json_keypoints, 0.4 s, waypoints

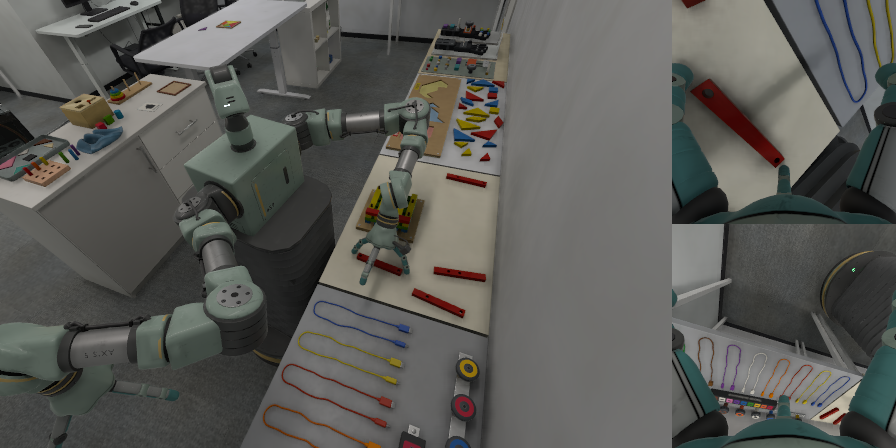R 165 -587 197, 0 0 -100, 0 100 0, 142, tips 0 -108 127, 96 55 129, -96 55 129. L 429 -8 36, 2 -50 -87, 3 -86 50, 142, tips 0 100 134, 87 -50 134, -88 -51 134. Base. Camera 621 -488 838, -36 55 -75, 87 49 -5
{"right": {"points": [165.0, -587.3, 317.0, 164.8, -668.1, 196.8, 164.8, -506.0, 197.2], "thumb": [0.0, -108.1, 127.4], "index": [95.7, 55.2, 128.7], "middle": [-95.7, 55.2, 128.7]}, "left": {"points": [427.1, 52.0, 140.1, 432.1, -78.3, 76.9, 426.5, 61.9, -4.4], "thumb": [0.0, 100.4, 134.1], "index": [86.7, -50.0, 134.4], "middle": [-87.8, -50.5, 134.0]}, "base": [0.0, 0.0, 0.000]}

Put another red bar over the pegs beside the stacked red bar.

{"right": {"points": [164.9, -587.3, 317.0, 164.7, -668.2, 196.9, 164.7, -506.1, 197.1], "thumb": [0.0, -108.8, 126.7], "index": [95.9, 55.4, 128.4], "middle": [-95.9, 55.4, 128.4]}, "left": {"points": [426.9, 51.9, 135.4, 432.2, -78.3, 72.2, 426.6, 61.8, -9.1], "thumb": [0.0, 100.3, 134.2], "index": [87.5, -50.4, 133.7], "middle": [-87.8, -50.5, 133.4]}, "base": [0.0, -0.1, 0.000]}
